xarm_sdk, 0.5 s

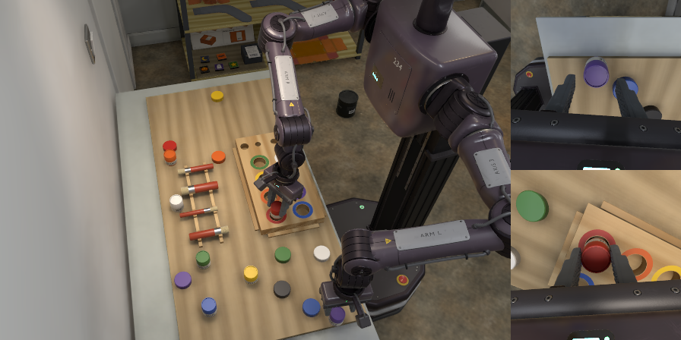R 463 108 84, 15 8 -99, 43 -90 0, 37. L 416 435 83, -1 -1 -100, 99 -17 0, 53. Base. Camera 758 803 1204, -20 -59 -78, -95 31 0
right.set_servo_cartesian([462.7, 107.5, 84.0, -179.8, -9.7, 25.6])
right.set_gripper_position(283)
left.set_servo_cartesian([416.3, 435.4, 83.1, -179.8, 0.4, 80.3])
left.set_gripper_position(406)
base.move(0.0, 0.0, 0.0)

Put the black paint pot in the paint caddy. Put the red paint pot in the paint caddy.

right.set_servo_cartesian([462.6, 106.9, 84.4, -179.8, -9.7, 25.6])
right.set_gripper_position(0)
left.set_servo_cartesian([416.8, 436.4, 76.3, -179.7, 0.0, 80.2])
base.move(0.0, -0.2, 0.0)
